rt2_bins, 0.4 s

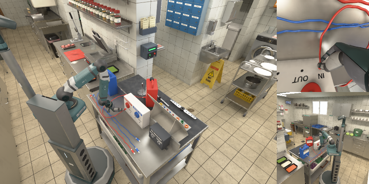R 357 -314 61, 41 -87 -27, 27 40 -87, 0, tips 15 37 124, 16 57 125, 7 44 72. Base. Camera -549 -802 1138, 72 26 -64, 34 -94 1

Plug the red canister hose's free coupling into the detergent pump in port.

0 132 127 130 128 128 128 255 129 133 127 129 124 127 128 128 126 128 128 128
